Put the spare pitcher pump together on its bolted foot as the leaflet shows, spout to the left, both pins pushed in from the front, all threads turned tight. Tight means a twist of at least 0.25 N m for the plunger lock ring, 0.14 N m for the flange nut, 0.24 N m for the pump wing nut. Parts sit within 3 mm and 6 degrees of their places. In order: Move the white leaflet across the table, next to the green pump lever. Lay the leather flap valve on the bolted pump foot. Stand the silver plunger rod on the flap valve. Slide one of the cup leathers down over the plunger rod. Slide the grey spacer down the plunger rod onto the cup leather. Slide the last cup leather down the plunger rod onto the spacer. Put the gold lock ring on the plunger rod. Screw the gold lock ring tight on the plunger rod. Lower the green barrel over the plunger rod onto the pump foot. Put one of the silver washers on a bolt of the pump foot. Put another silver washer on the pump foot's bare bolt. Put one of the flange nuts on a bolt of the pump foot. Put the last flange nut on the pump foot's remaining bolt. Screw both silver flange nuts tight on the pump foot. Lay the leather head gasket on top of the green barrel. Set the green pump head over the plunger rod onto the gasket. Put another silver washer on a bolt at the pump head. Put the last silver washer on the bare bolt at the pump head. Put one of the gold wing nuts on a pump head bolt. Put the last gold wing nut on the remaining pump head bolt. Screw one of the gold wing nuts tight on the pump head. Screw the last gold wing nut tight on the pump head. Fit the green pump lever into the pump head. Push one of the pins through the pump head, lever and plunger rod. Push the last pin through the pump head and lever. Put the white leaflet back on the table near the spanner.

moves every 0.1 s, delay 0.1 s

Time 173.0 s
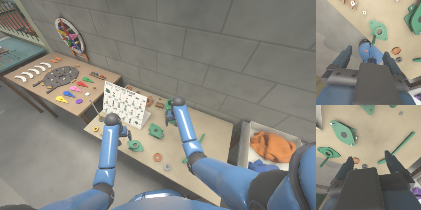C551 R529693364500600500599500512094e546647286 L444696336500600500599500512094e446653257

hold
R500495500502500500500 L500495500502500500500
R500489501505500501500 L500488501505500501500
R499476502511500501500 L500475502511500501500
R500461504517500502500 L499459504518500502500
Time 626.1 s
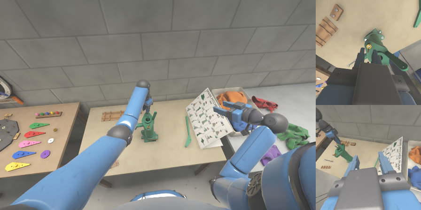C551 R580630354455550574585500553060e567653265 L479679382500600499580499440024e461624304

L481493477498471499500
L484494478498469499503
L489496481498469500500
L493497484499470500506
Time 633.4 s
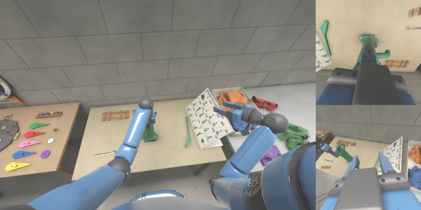C551 R580630354455550574585500553060e567653264 L486686354500600500400500505003e461643279

L500499499500501500500
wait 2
L500499499500500500540
L500499499500500500540
L500499499500500500540
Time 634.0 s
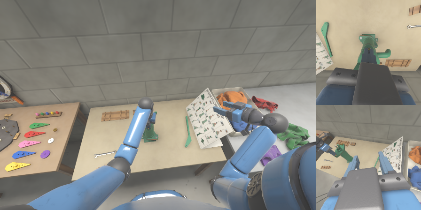C551 R580630354455550574585500553060e567653264 L486686354500600500400500506003e461643279

L500499499500500500540
L500500499500500500532
hold
hold
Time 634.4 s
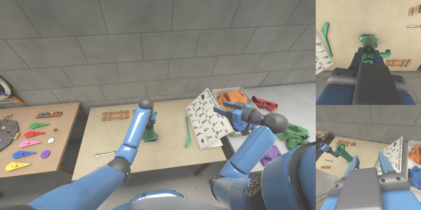C551 R580630354455550574585499553060e567653265 L486686354500600500400500506042e461643279

hold
L499499500500498500500
L499499500500490500500
L500500499500480500500
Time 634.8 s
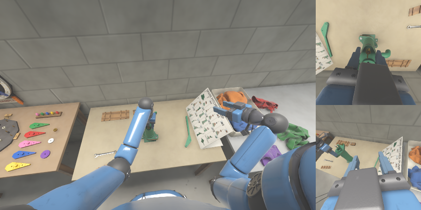C551 R580630354455550574585499553060e567653265 L486686353500600500400500503046e461643279

L500500499500465500500
L500500500500453500500
L500499500500448500500
L500499500500446500500
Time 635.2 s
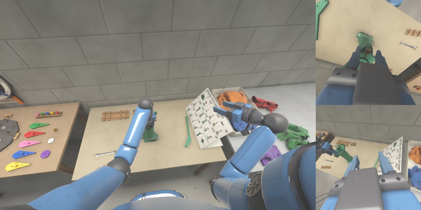C551 R580630354455550574585499553060e567653265 L486686353500600500415500447046e461643279

L500500500500445500500
L500500500500445500500
L500500500500445500500
L500500500500445500500
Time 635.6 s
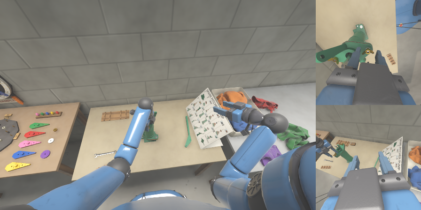C551 R580630354455550574585499553060e567653265 L486686354500600500484500401046e461643279

L500500499500446500500
L500499499500446500500
L500499500500445500500
L500500500500445500500
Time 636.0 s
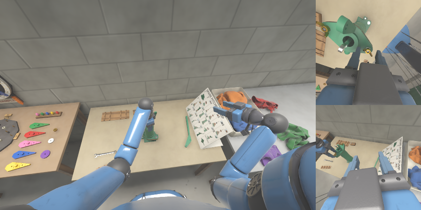C551 R580630354455550574585499553060e567653265 L486686353500600500554500416046e461644279

L500500500500446500500
L500500500500446499500
L500499500500445499500
L500499500500445500500
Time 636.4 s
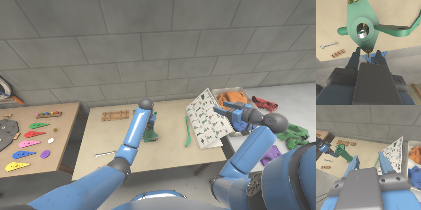C551 R580630354455550574585499553060e567653265 L486686353500600500600500495046e461644279

L500500500500445500500
L500500500500446500500
L500500500500446500500
L500500500500445499500
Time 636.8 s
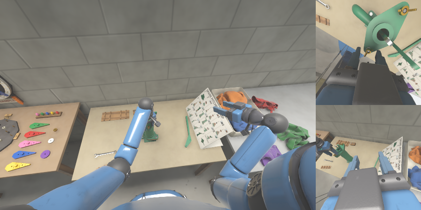C551 R580630354455550574585499553060e567653265 L486686354500600500570500572046e461643279

L500500499500445499500
L499499499500446500500
L500499500500446500500
L500500500500446500500
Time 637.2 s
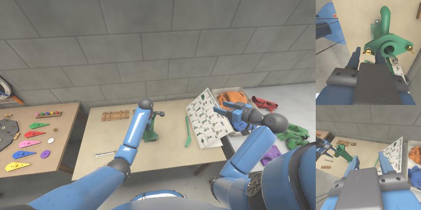C551 R580630354455550574585499553060e567653265 L486686353500600500493500600046e461644279

L500500500500447500500
L500500500500451500495
L500500500500464500500
L500499500500477500500
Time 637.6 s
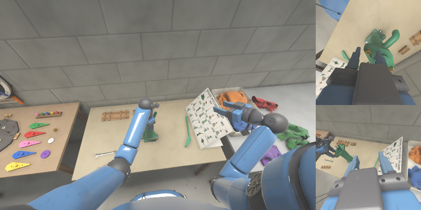C551 R580630354455550574585499553060e567653265 L486686354500600500426500567046e461643279

L500499500500488500495
hold
L500500499500500500495
L500500499500502500500
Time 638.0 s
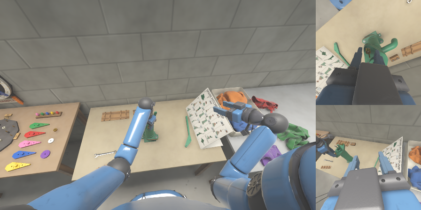C551 R580630354455550574585499553060e567653265 L486686354500600500416500555037e461643279

L500500500500510500495
L500500500500520500500
L500500500500535500495
L500500500500548500500
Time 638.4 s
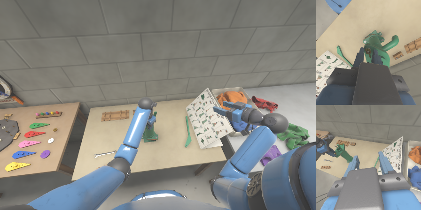C551 R580630354455550574585499553060e567653265 L486686354500600500426500567027e461643279

L500500500500553500495
L500500499500554500500
L501499500500554500495
L501499499500555500500
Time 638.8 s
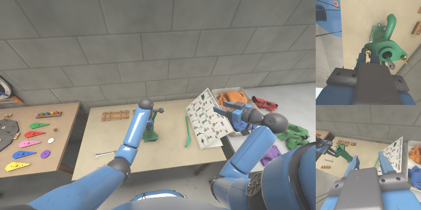C551 R580630354455550574585499553060e567653265 L486686354500600500495500600017e461643279

L500500499500555500497
L500500499500555500500
L500500499500555500497
L500500499500555500500
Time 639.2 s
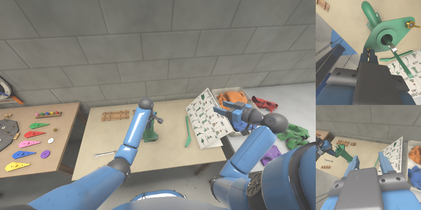C551 R580630354455550574585500553060e567653265 L486686354500600501578500562003e461644279

L499500499500555500497
L500500499500554500500
L500500499500554501500
L500500499500555501505
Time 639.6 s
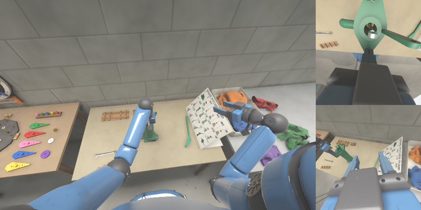C551 R580630354455550574585500553060e567653264 L486686353500600501599500483002e461644279

L500500499500555500500
L500500499500555500500
L500500499500555500500
L500500499500554500500
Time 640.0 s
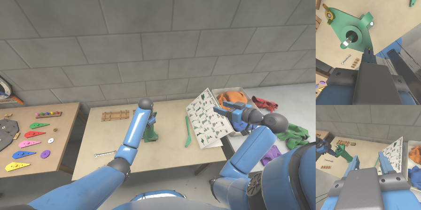C551 R580630354455550574585499553060e567653264 L486686353500600500552500415002e461644279

L500500499500554500500
L500500499500555500500
L500500499500555500500
L500500499500555501500
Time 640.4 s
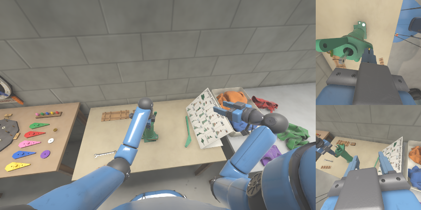C551 R580630354455550574585500553060e567653264 L486686354501600500481500402003e461644279

L500500499500555500500
L500500499500554500500
L500500498500553500500
L500500498500549500500
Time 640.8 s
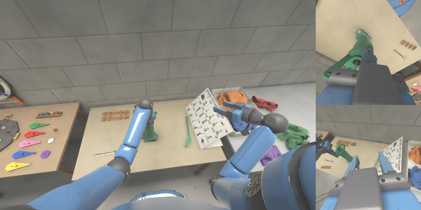C551 R580630354455550574585500553060e567653264 L486686354500600500410500457003e461643279

L500499498500537500500
L500499498500523500500
L500499498500511500500
hold
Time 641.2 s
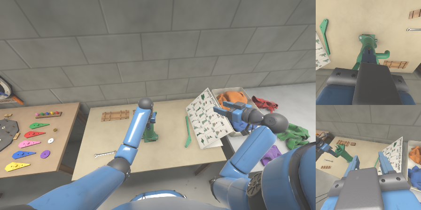C551 R580630354455550574585500553060e567653264 L486686353500600500400500505003e461643279

hold
L500499498500500500540
L500499498500500500540
L500499498500500500540
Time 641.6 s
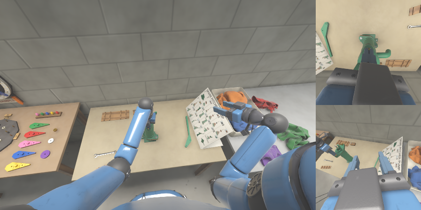C551 R580630354455550574585500553060e567653264 L486686353500600500400500506004e461643279

L500499499501499500535
hold
L500500501500500500500
L500500501500499500500
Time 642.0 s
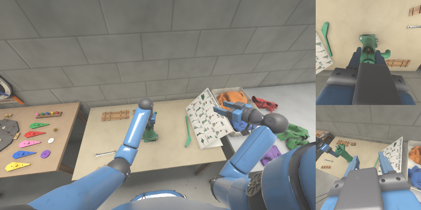C551 R580630354455550574585499553060e567653265 L486686354500600500400500506046e461644279

L500500500500491500500
L500500499500480500500
L500500499500465500500
L500499500500452500500
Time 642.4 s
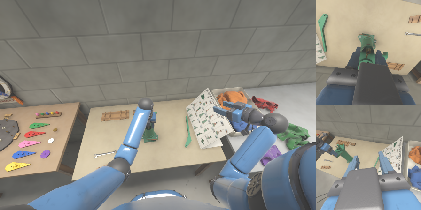C551 R580630354455550574585500553060e567653264 L486686353500600500401500483046e461644279

L500499500500447500500
L499500500500446500500
L499500500500446500500
L500500500500446500500
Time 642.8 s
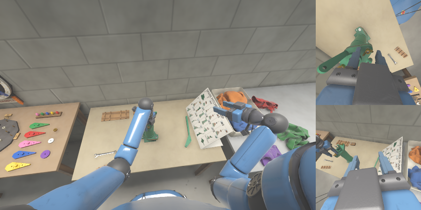C551 R580630354455550574585499553060e567653265 L486686353500600500444500417046e461644279

L500500500500445500500
L500499500500445500500
L500499500500445499500
L500500500500445499500
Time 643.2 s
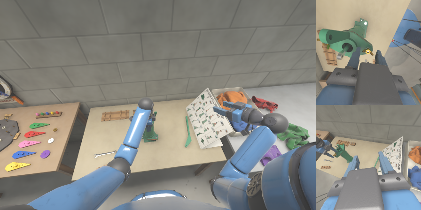C551 R580630354455550574585499553060e567653265 L486686354500600500525500403046e461644279

L500500500500446500500
L500500500499446500500
L500500499499445500500
L500500499500445500500
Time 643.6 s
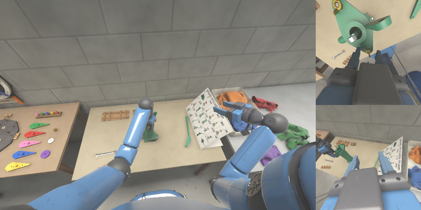C551 R580630354455550574585499553060e567653265 L486686353500600500593500464046e461643279

L500499500500445500500
L500499500500446500500
L500500500500446500500
L500500500500445500500
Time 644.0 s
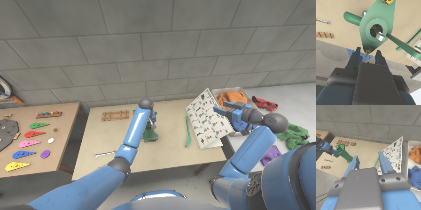C551 R580630354455550574585499553060e567653265 L486686354500600500589500546046e461643279

L500500500500445500500
L500500500500446500500
L500499499500446500500
L500499499500445500500
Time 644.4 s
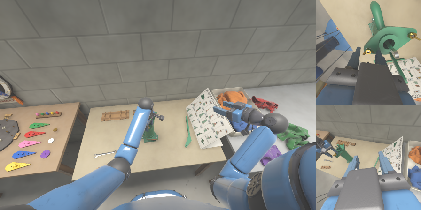C551 R580630354455550574585499553060e567653265 L486686353500600500524500597046e461643279

L500500500500445500500
L500500500500446500500
L500500500501447500500
L500500500501451500495
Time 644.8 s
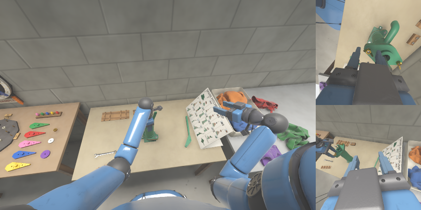C551 R580630354455550574585499553060e567653265 L486686353500600500444500583046e461644279

L500499500500464500500
L500499500500477500500
L500500500500489500500
L500500499500497500495
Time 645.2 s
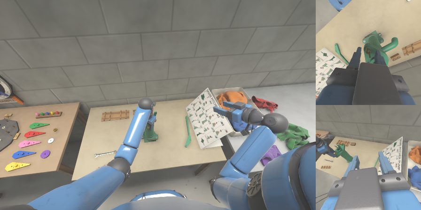C551 R580630354455550574585499553060e567653265 L486686354500600500417500555041e461644279

hold
L500500500500502500495
L500500500500510500500
L500500500500520500495
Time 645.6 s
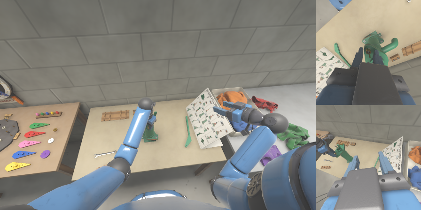C551 R580630354455550574585499553060e567653265 L486686354500600500420500560032e461644279

L500500500500534500500
L500500500500547500495
L500499500500553500500
L500499499500555500495
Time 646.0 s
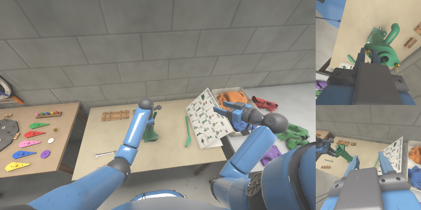C551 R580630354455550574585499553060e567653265 L486686354500600500474500597022e461643279

L500499499500555500500
L500500499500554500495
L501500499500555500500
L500500499500555500496
